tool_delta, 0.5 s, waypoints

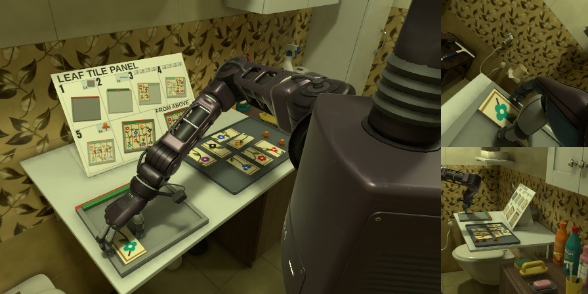R -183 547 435, -10 99 -10, -73 -14 -67, 55, tips 12 5 105, 20 72 106, 5 73 105, -8 34 52, -18 33 47. Base. Camera 577, 3 55 83, 100 -5 0

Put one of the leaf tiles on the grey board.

R500505501500500500497t501503500i500500500m500500500r500500502l500500502 B500500500
